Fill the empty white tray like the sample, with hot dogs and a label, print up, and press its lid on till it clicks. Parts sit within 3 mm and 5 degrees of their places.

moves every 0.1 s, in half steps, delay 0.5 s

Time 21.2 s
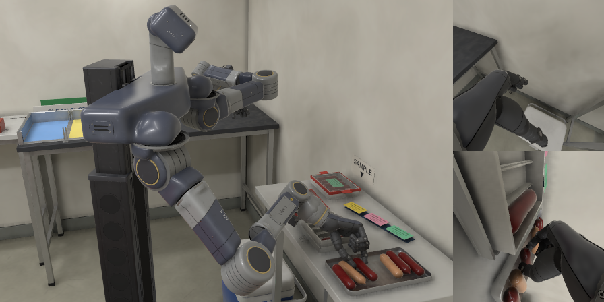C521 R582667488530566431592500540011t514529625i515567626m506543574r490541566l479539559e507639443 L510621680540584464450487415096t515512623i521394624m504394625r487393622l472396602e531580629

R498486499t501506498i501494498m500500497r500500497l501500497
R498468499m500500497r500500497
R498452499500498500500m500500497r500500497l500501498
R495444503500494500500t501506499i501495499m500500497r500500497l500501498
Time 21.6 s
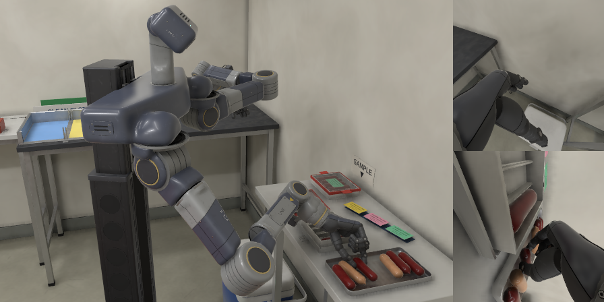C521 R582667487530566431592500540008t514531624i515565625m506544573r490541564l479539558e507639443 L510621680540584464450487415096t515512623i521394624m504394625r487393622l472396602e531580629

R489446509501486502500
R485456516503474505500m500500497r500501498l500501499e500480477
R483472522503466505500e493482473
R481486524502464507500
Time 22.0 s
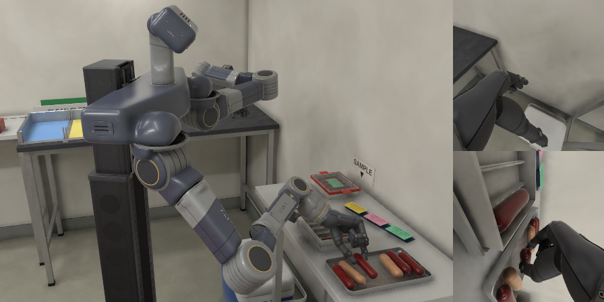C521 R582662487530566431591500540009t514530624i515565625m506544569r490540561l479539555e507638443 L510621680540584464450487415096t515512623i521394624m504394625r487393622l472396602e531580629

R481494524504464507500
R481498524505464506500
R481500524505464506500t500507498i501493498m500501500r499501500
R483498524504464507500t500506498
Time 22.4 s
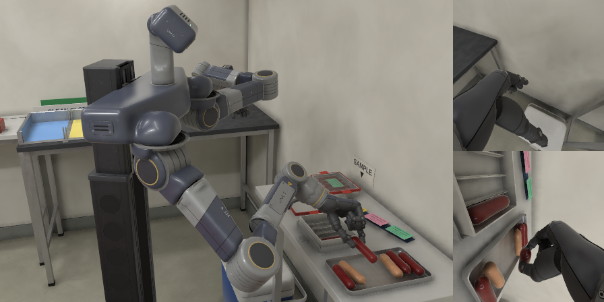C521 R580652491539567437584502554009t515531624i516565625m506544566r490541559l479541553e509634440 L510621680540584464450487415096t515512623i521394624m504394625r487393622l472396602e531579629

R483498524504464507500t500507498
R483498524504464507500
R481498524502464507500t500506499i500495499e493478475
R483498524505464506500t500508498i500493498r500500499l500500499e495474476
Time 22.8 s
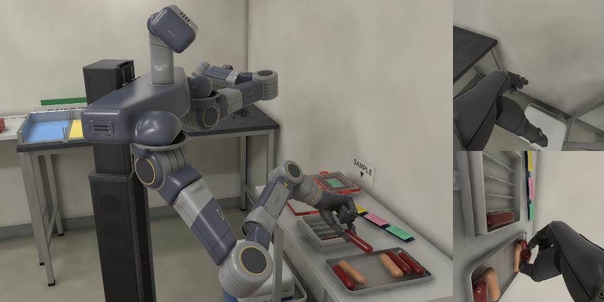C521 R576651498552571453563504577009t515531624i516565625m506544565r490541558l479541553e504633433 L510621680540584464450487415096t515512623i521394624m504394625r487393622l472396602e531579629

R483498522505464506500t500506499i500494499
R483498522504464507500t501508498i501493498
R483498524504462507500t501506499i501494499
R485500523504462507500
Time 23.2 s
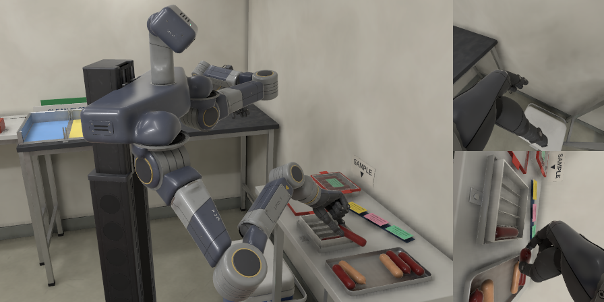C521 R573651504558575468542505590009t514530624i516565625m506545565r490542558l478541553e502631429 L510621680540584464450487415096t515512623i521394624m504394625r487393622l472396602e531579629

R485500523504464507500t501507498
R485500523505464506500t500506498
R486504521503466505500
R487508515503468505500
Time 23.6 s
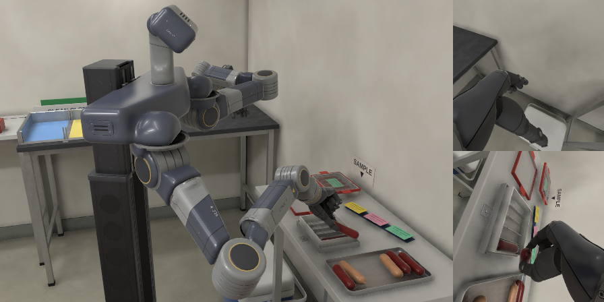C521 R570651510561579487515504599009t514531624i515565625m506545565r490542557l478541552e501625424 L510621680540584464450487415096t515512623i521394624m504394625r487393622l472396602e531579629

R491506510503478505500
hold
hold
R498502499501498498500
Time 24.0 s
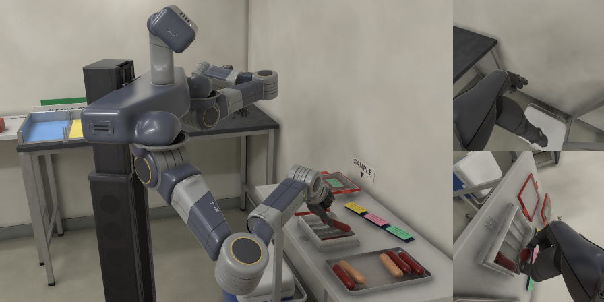C521 R566652516557582508485502599009t514531624i515565626m506545565r490542557l478541552e503621423 L510621680540584464450487415096t515512623i521394624m504394625r487393622l472396602e531579629

R501508498504492493500
R505518497509486490500
R505528497509488490500
R502532499504492493500
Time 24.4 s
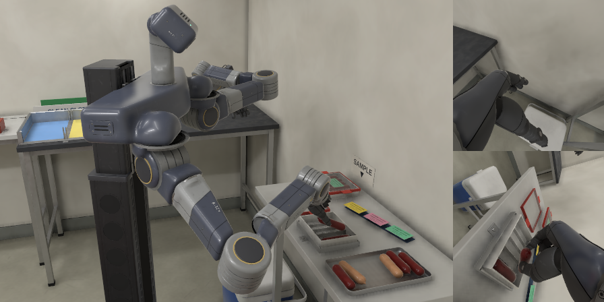C521 R565653518554583514475500597009t514531624i515565626m506545565r490542557l478541552e504622424 L510621680540584464450487415096t515512623i521394624m504394625r487393622l472396602e531579629

R501526498e493510502
R498516499
R496508499
hold
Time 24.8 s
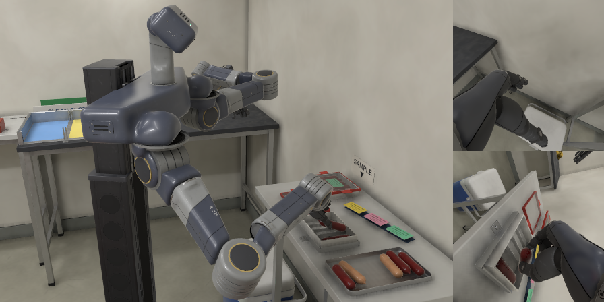C521 R567656518557579522468497595009t514531624i515565626m506545565r490542557l478541552e501626424 L510621680540584464450487415096t515512623i521394624m504394625r487393622l472396602e531579629

hold
hold
hold
Rt500504499i500495499
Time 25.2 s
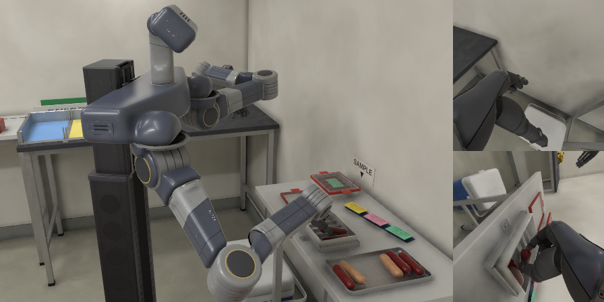C521 R567661519558578524466497594009t514531624i515565626m506545565r490542557l478541552e499629425 L510621680540584464450487415096t515512623i521394624m504394625r487393622l472396602e531579629

Rt500501500i500498500
Rt500499500i500501500
Rt500498500i500502500
Rt500498500i500502500
hold
Rt500498500m500500502r500500502l500500502
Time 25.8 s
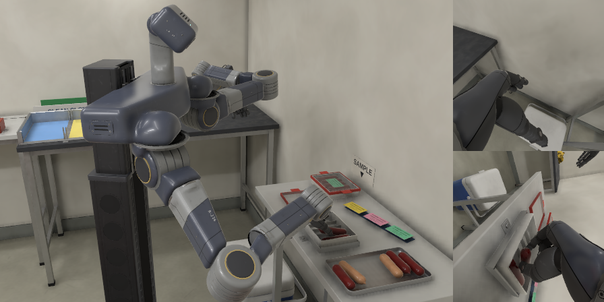C521 R567661519558578523466497594009t514530624i515566626m506545565r490542557l478541552e499629425 L510621680540584464450487415096t515512623i521394624m504394625r487393622l472396602e531579629

Rl500499502
R499496498m500500502
R501478498500502500500t501499500r500499501
R503462497500506500500m500500502r500500502l501500501
R511468491500518500500m500499504r500500502l501500502
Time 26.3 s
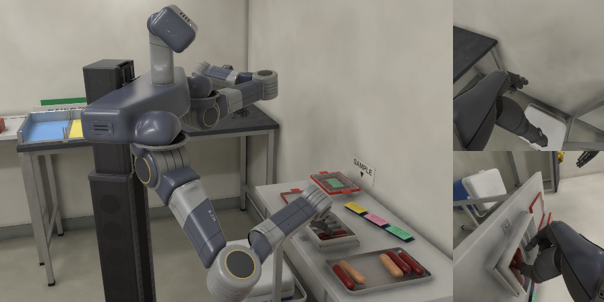C521 R567661519558578524466497594013t514528624i515568626m506545565r490542558l478541552e499629425 L510621680540584464450487415096t515512623i521394624m504394625r487393622l472396602e531579629

R521482485499530498500m500499505r500500502
R525490484499536498500m500499504r500500502l500500502e504486493
R525496484499536498500t500499500m500500502r500500502
R525498484499536498500m500500502r500500502l500500502
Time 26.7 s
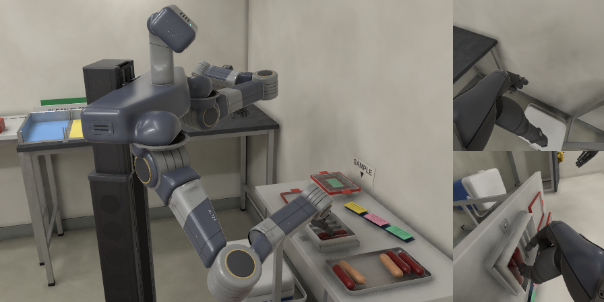C521 R567658518558578523467497594015t514527624i515568626m507544567r490541560l478540554e500627425 L510621680540584464450487415096t515512623i521394624m504394625r487393622l472396602e531579629

R525498484499536498500r500500502
R525498484499538498500
R525500484499538498500r500499501
R527500485499536498500r500499501l501499501
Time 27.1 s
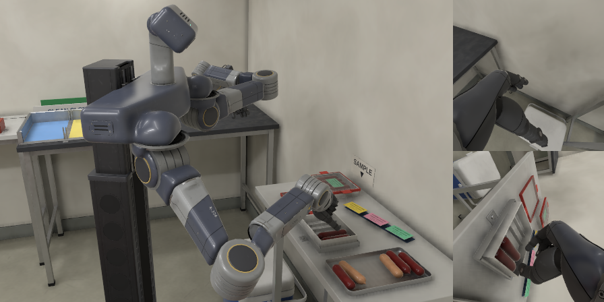C521 R572655515563578508489498599014t515526624i515568626m507543572r490541563l478540557e501625424 L510621680540584464450487415096t515512623i521394624m504394625r487393622l472396602e531579629

R528498483499536498500
R528498483497538497500r500500501
R528500483497538497500
R527500485497536497500
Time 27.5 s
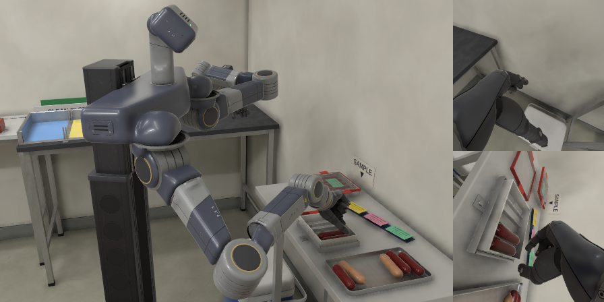C521 R578654512564577492514500599015t515526624i515568626m507543574r490541565l478540558e502627426 L510621680540584464450487415096t515512623i521394624m504394625r487393622l472396602e531579629

R528498483499536498500
R528498483499536498500e528496533
R528500483497536497500e532492534
R530498484497536497500e531492538
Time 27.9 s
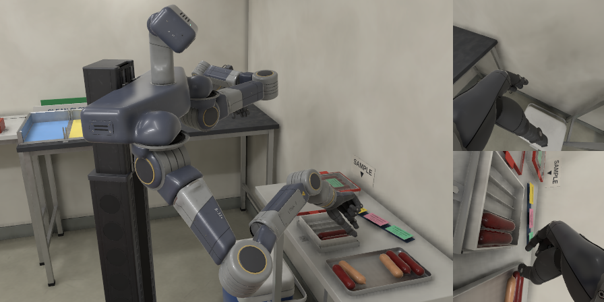C521 R585654508560576473541501591015t515526624i515568626m507543574r490540566l479539559e505632433 L510621680540584464450487415096t515512623i521394624m504394625r487393622l472396602e531579629

R530498484499536498500e530490540
R530498484499536498500
R530500484497536497500
R530504482497536497500
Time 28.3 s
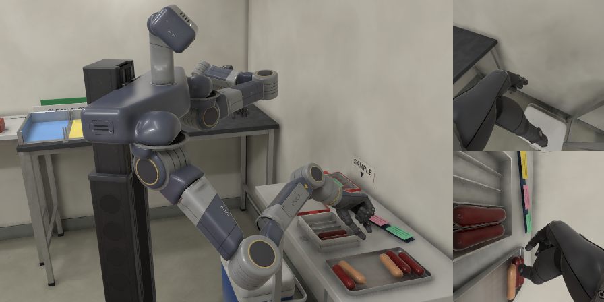C521 R591655504550574456565501576015t515526624i515568626m507543574r490540566l479539559e511632440 L510621680540584464450487415096t515512623i521394624m504394625r487393622l472396602e531579629

R530510482499536498500
R528516481499532498500
R523518484499524498500
R511512491499514498500
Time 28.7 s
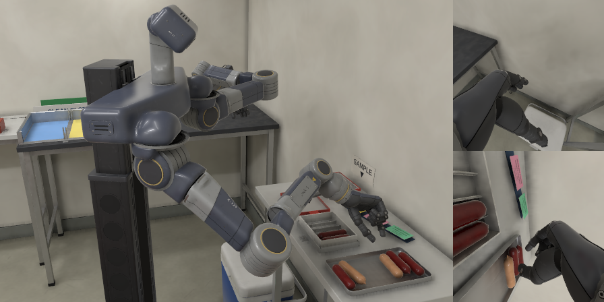C521 R598655500537573442583501555015t515526624i515568626m507543574r490540566l479539559e517630449 L510621680540584464450487415096t515512623i521394624m504394625r487393622l472396602e531579629

R501502496
hold
hold
R499510496t500503500i500494499
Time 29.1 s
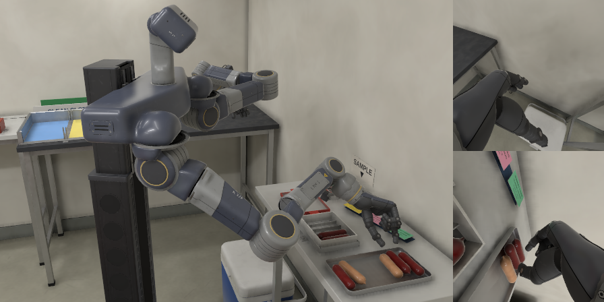C521 R605658495520571433596500529015t515526624i515568626m507543574r490540566l479539559e523628460 L510621680540584464450487415096t515512623i521394624m504394625r487393622l472396602e531579629

R500522494t500504500i500493499
R500522494t500504500i500494500
R499514496t500504500
R499508498
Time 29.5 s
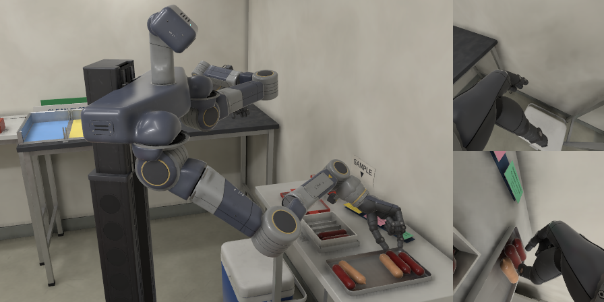C521 R606658495518571431597500525015t515526624i515568626m507543574r490540566l479539559e523628461 L510621680540584464450487415096t515512623i521394624m504394625r487393622l472396602e531579629

Rt502503500i501495499r500500499
Rt503507498i502491497m500500498r500500497l500500498
R496502499t503500501i500501500m500501500r500499500l500500501
Rt501496501i499506501r500500501l500500501
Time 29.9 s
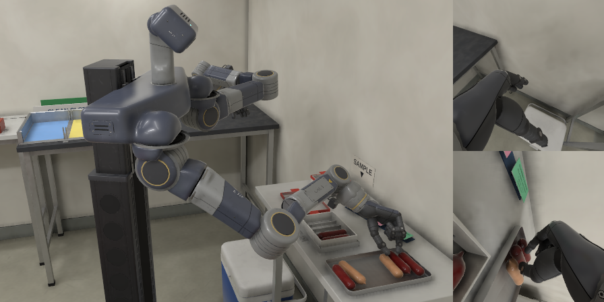C521 R606662494518571431597500525008t514530624i515562626m507543574r490540566l479539559e522629461 L510621680540584464450487415096t515512623i521394624m504394625r487393622l472396602e531579629

R494500498t500490501i498514501
R493500496i499513500
R491500495i499507500
R490502497i500501500
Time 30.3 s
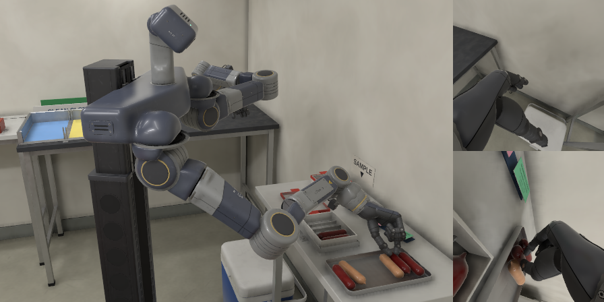C521 R606663494518571431597500525000t515536623i517556624m507543573r490540564l479539558e522629461 L510621680540584464450487415096t515512623i521394624m504394625r487393622l472396602e531579629

R492502498i500498500
Ri500498500
R496500499i500498500
R492504498i500498500
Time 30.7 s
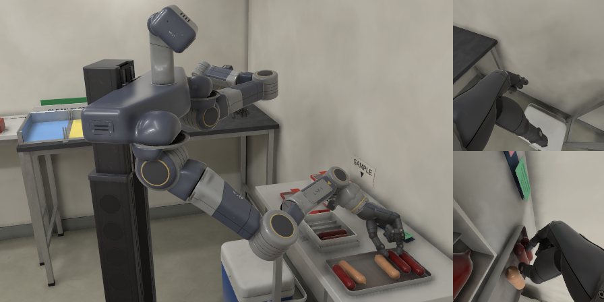C521 R605663494518571432597500525015t515527624i515571625m507544574r490540566l478539560e522630461 L510621680540584464450487415096t515512623i521394624m504394625r487393622l472396602e531579629

R492508498t500499501i500498500
R495508496
R497508497
R499508498e502496501
